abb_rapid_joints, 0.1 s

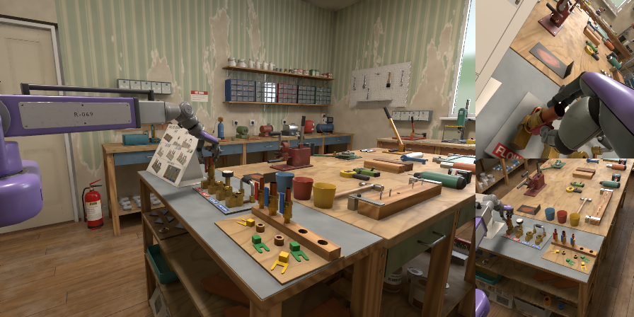R joints -11 92 81 -15 -58 24, 712 104 132, 0 -1 -100, 99 -16 0, 30, tips 15 25 122, 24 69 123, 6 70 123, -8 29 64, -17 31 57. Torso joints 677. Base. Camera 167 -767 323, 62 77 -18, 78 -63 0
MoveAbsJ [-11.2,91.6,80.6,-15.2,-57.6,24.5], vmax, fine, tool0;
g_MoveTo 29.8;
Set_thumb [15.2,24.7,121.6];
Set_index [23.7,68.8,123.0];
Set_middle [5.9,70.2,122.8];
Set_ring [-7.7,28.9,64.1];
Set_little [-17.1,31.1,56.7];
Set_torso [677.4];
Set_base [0.0,0.0,0.0];

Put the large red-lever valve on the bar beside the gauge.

MoveAbsJ [-11.1,91.6,80.3,-15.2,-57.6,24.4], vmax, fine, tool0;
g_MoveTo 18.0;
Set_thumb [15.2,28.7,120.6];
Set_index [23.2,65.3,122.5];
Set_middle [5.9,67.2,121.8];
Set_little [-16.7,31.1,57.5];
Set_base [-0.1,0.0,0.0];
